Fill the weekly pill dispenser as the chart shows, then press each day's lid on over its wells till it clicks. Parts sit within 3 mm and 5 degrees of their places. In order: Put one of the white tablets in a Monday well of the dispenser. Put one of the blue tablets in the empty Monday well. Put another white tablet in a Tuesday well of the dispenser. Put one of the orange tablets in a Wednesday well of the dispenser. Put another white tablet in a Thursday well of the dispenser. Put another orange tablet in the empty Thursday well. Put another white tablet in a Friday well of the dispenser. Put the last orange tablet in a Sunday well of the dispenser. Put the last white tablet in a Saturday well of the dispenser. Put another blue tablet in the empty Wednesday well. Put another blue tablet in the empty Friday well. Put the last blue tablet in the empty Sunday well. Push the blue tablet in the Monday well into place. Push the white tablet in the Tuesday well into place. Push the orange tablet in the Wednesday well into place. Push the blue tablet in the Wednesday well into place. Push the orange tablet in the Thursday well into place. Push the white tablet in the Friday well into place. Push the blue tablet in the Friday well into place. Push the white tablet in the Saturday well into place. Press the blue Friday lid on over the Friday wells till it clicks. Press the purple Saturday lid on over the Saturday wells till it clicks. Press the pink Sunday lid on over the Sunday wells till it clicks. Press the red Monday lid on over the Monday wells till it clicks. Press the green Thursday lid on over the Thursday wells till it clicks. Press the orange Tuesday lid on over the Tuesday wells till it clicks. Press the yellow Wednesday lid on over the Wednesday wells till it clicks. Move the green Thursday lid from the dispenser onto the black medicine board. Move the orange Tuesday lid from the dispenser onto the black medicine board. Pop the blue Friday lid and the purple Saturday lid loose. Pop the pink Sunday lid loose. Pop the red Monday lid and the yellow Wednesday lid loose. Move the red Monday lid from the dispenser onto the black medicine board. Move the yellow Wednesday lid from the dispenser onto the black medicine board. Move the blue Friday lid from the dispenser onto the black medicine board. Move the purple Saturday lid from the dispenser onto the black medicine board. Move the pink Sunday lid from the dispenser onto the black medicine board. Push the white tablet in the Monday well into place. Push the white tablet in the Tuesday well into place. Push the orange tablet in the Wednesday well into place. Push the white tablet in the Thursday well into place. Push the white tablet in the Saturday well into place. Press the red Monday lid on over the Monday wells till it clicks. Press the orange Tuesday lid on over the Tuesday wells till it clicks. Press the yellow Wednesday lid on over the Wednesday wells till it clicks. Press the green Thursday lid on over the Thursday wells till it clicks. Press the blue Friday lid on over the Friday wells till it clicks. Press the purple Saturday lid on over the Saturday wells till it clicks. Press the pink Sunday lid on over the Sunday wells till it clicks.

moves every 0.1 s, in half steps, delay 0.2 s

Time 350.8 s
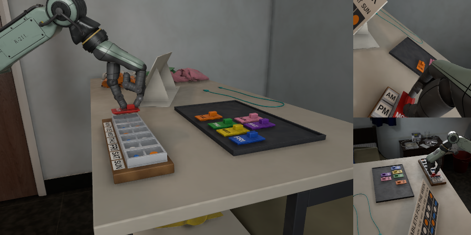C517 R466541420499600500596501528006t519540649i521576650m508554576r486551567e357511414

R500512500
R500514500
R500520500
R500526500
R500528500
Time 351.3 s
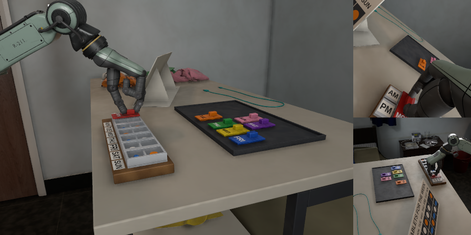C517 R466543420500600500596500528006t519540649i521575650m508554576r486551567e357511414

hold
hold
R498518501
R498510501
R498502501500500500500
R497496500
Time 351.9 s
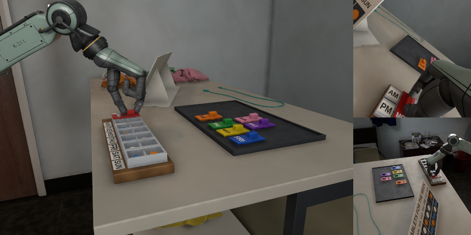C517 R466543420500600500596500528006t519540649i521575650m508554576r486551567e357511414

hold
R498496501
R500496500
hold
Rt501511497i501489497
R500498500t500504499i500496499
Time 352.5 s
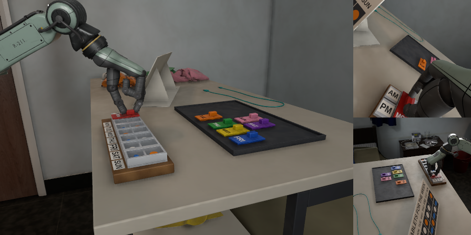C517 R466543420500600500596500528006t519540649i521576650m508554576r486551567e357511414

R500500500t500499500i500501500
hold
R500498500t500499500i500501500
R500488500
R504478502t500497500i499503500
R522476506t500493500i499505500m500499503r500499504
R546478510500498500500m500497505r500499506
R571484516i500501500m500498509r500499507
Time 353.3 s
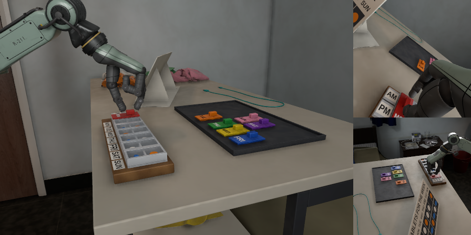C517 R468539420500600500596500528013t519535649i520580650m508554577r486551568e360511414

R587490521m500500507r500499507
R593494522500498500500m500500504r500499506
R594496520m500500503r500499505
R593500522500498500500m500500503
R594504523
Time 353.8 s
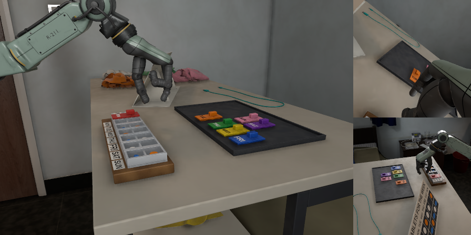C517 R489536425499600500595501530016t519531649i520582650m508551585r486549578e384510413

R596508522500498497500m499501502
R592510520500498497500m499501502
R582514517500498497500
R571516516500498497500
R553516512
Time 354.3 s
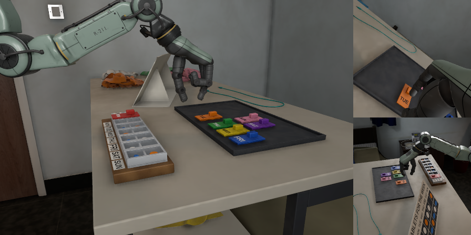C517 R516539431499600500595501532017t519531649i520581650m508552589r486549580e407504414

R533516507
R515510503
hold
hold
hold
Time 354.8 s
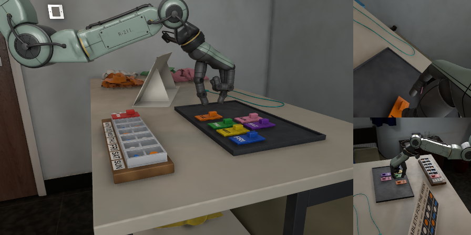C517 R525542433500600500595500532017t519531649i520581650m508552589r486549580e414501415

R499518498
R500532497
R499534498
R500528500
R498520501
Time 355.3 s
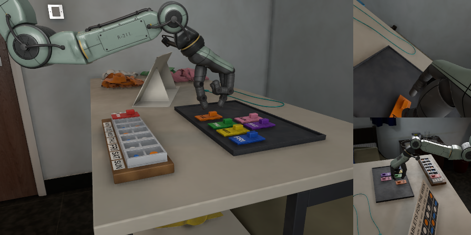C517 R525546433500600500595500532017t519531649i520581650m508552589r486549580e413502415

R500512500
hold
Rt501500500
hold
hold
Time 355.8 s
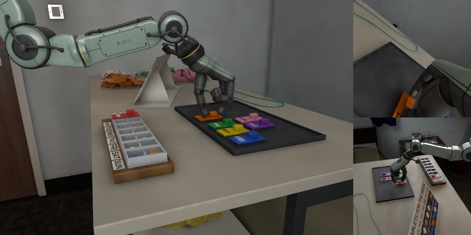C517 R525550433500600500595500532017t519531649i520581650m508552589r486549580e412502415

Rt500504500i500496500
Rt500505500i500495500
Rt500506500i500495500
Rt500505500
Rt500505500i500500499
Rt500505500
Rt500503500
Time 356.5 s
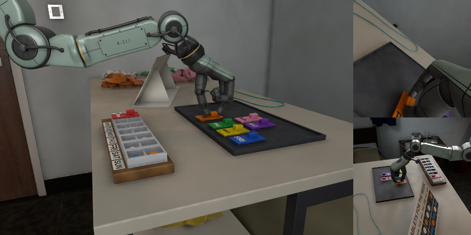C517 R525550433500600500595500532009t519537649i520578650m508552589r486549580e412502415

Rt501505498i501493499m500500499r500500499
Rt501507497i502489498m500500496r500500496
Rt501508497
R500494500t500509498i501490498m500500496r500500496
R498484501t501511497i501490497m500500496r500500497
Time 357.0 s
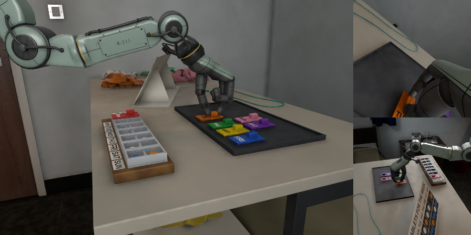C517 R525550433500600500595500532006t520539648i521576650m508553586r486549576e412502415

R493468498t501512497i501489497r500500497
R480456490t502513496i502488496m500500496r500501497
R460450481t502514496i502487497m500500496r500501497
R436452474t502515495i502486496r500501497
R419462467m500500497r500501497
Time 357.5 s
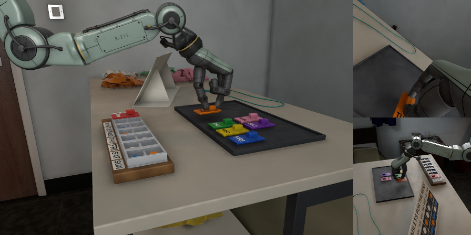C517 R521542431500600500595500532006t520539648i521575650m508553582r486549572e409503414

R411472463m500501497r500501497
R408482460
R408488460
R406496461
R405502460
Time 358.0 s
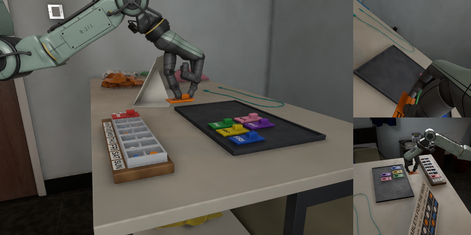C517 R498533422501600500595499532006t520540648i521575650m508554577r486551568e389509412

R412506462
R420512466500502503500
R436516474
R457516480
R476514488
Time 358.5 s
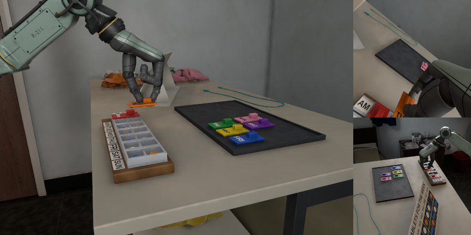C517 R475535412501600500595499531006t520540648i521575650m508554577r486551568e368511413

R491508495
R497502500
hold
hold
R497514500
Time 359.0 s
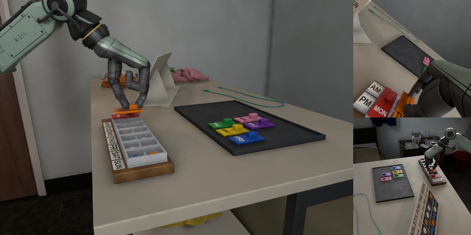C517 R470537410500600500595500531006t520540648i521575650m508554577r486551568e365511414

R496530498500502500500
R497528500
R498518501
R500512500
R500512500
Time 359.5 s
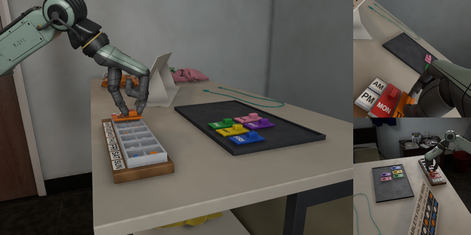C517 R469542410500600500595500531006t520540648i521575650m508554577r486551568e363511414

R500514500
R498520501
R500524500
R500526500
hold
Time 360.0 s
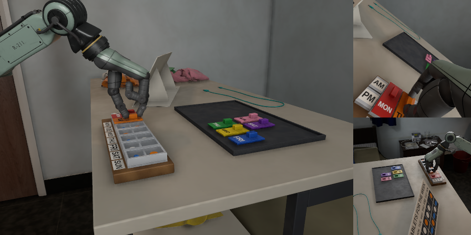C517 R470543410501600500595499531006t520539648i521574650m508554577r486551568e362511415

hold
R497518500
R497508500
R497500500
R497496500
R498494501
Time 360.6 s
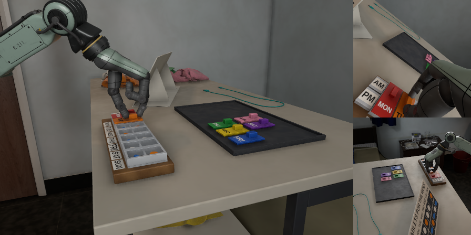C517 R470543410500600500595500531006t519539648i521575650m508554577r486551568e362511415

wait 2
R500498500t501511497i502489497m500500499r500501500
Rt500504499i500496499r500501500
R500498500t500499500i500501500m500500501r500499500
R500496500m500500501r500499500
R500488500t500499500i500501500
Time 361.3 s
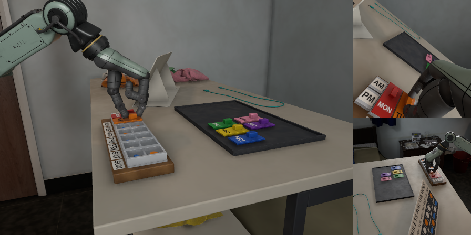C517 R469543410500600500595500531008t519538648i521576650m508554576r486551568e362511415

R504478499
R526476498t500496500i499503500m500500502r500500502
R553476494t500494500i499504500m500498505r500499506
R581482490m500499504r500497508
R599490487500498500500i500502500m500497506r500498508
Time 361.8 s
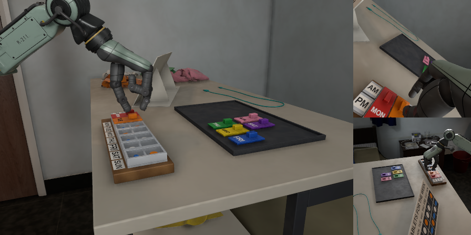C517 R475538409500600500595500531013t519534648i520579650m508553579r486550570e370511413

R604494487i500501500m500498505r500499506
R604496487500498500500m500498505
R606500486m500500503
R606504486500498497500m500501502
R606508486
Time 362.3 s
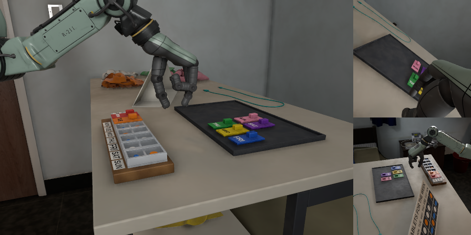C517 R504536405499600500595501532015t519532648i520581650m508550587r486548579e398507407

R604510487499498498500m500501502
R594514488m500501502
R583516489
R562518492m500501501
R542516495499498496500
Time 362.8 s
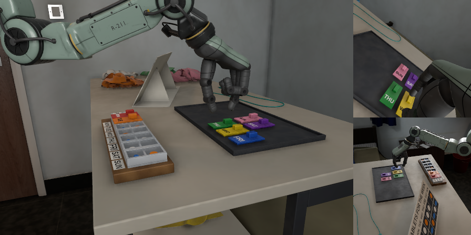C517 R530539402498600500594502534016t519532648i520581650m508551589r486548579e421496403

R519512498
hold
hold
hold
R500518500500502500500
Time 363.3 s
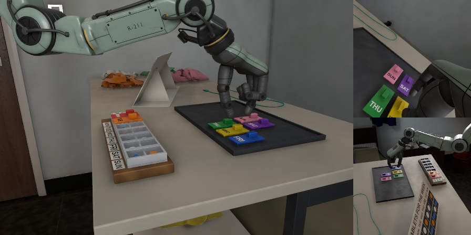C517 R536542401500600500594500535016t519532648i520581650m508552589r486548579e426494402

R498534501
R498536501502502499500
R500528500
R500518500500500500500
R500510500
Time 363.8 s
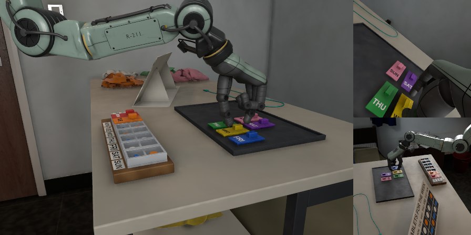C517 R536549401500600500594500533016t519532648i520581650m508552589r486548579e425494402

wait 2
Ri500498500
Rt500504500i500495500
hold
Ri500495500
Rt500503500i500499500
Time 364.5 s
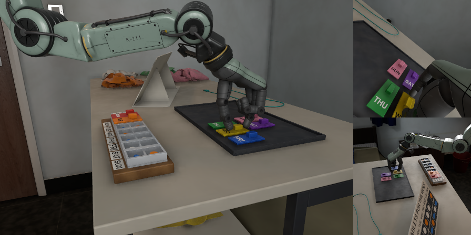C517 R536550401500600500594500534012t519534648i520578650m508552589r486548579e425494402

Rt500503501
hold
Rt500504500
Rt500503499i500497499
Rt501508498i502491498m500500498r500501498
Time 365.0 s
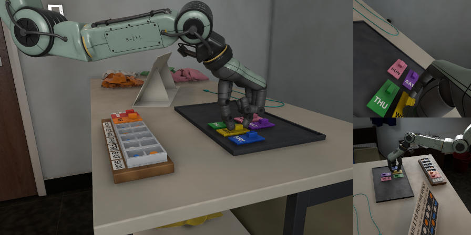C517 R536550401500600500594500534008t519537649i520577650m508552590r486548579e425494402

R501502502t501506498i501492498m500500496r500501497
R500492500r500500497
R496480501t501507498i501493498m500500497r500500497
R477470500t501508498i501492498m500500497r500501497
R453466498t501509498m500500496r500501497
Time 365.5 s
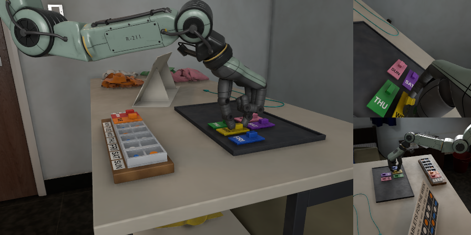C517 R536548401500600500594500534006t519538648i521575650m508552586r486549576e424495402

R428468498t501510498i501491498r500501497
R412470498t501511497i502490497m500500497r500501497
R404474497t501512497i502488497m500501497
R401478496501502502500t501513496i502487496r500501498
R399482497t501514496i502486496m500501497r500500498
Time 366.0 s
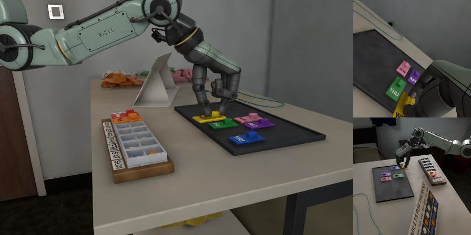C517 R513538401501600500594499533006t519539649i521575650m508553580r486551571e407504404

R398484499500500503500t501515495i502485495r500500498
R398488496
R399492497500500503500m500500498r500501498
R408498498
R420504499
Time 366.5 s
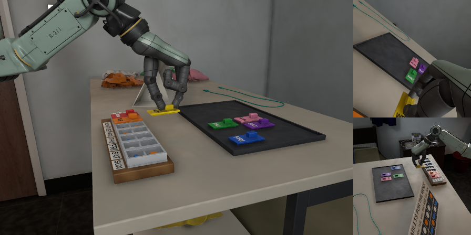C517 R485535400501600500595499532006t519539648i521574650m508554577r486551568e384510408

R439510497500502503500
R460512498
R482508499
hold
R500500500
